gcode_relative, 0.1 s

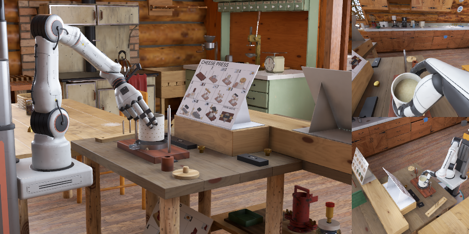R 487 -57 143, 48 -26 -83, -47 -88 0, 102, tips 21 3 177, 34 126 178, 9 126 178, -14 61 79, -31 60 72. Base. Camera -737 -1873 567, 59 79 -18, 80 -60 0

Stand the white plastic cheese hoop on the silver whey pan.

G91 G1 X0.1 Y-0.7 Z-0.9 A-0.2 B-0.2 C0.0 S87.1
